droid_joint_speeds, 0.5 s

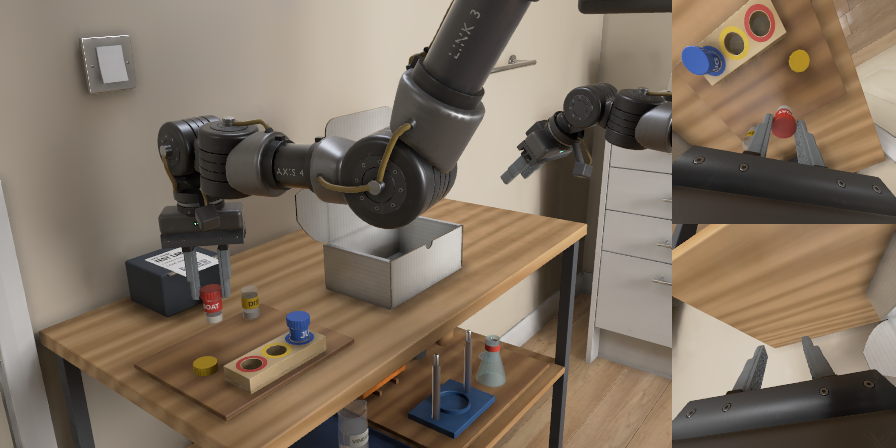R joints -7 0 0 109 0 -57 1, 513 -260 938, 71 0 -71, 0 100 0, 49. L joints 22 6 20 73 -14 -97 -41, 537 403 891, 0 0 -100, 56 83 0, 31. Torso joints 945. Base. Camera -248 773 1265, 75 -58 -32, -62 -79 -4

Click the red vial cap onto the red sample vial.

[0.00, 0.00, 0.00, -0.01, -0.01, 0.00, 0.01, 0.56, -0.45, -0.18, 0.30, 0.71, 0.05, -0.21, -0.33, 1.00, 0.001, 0.000, 0.000, 0.000]
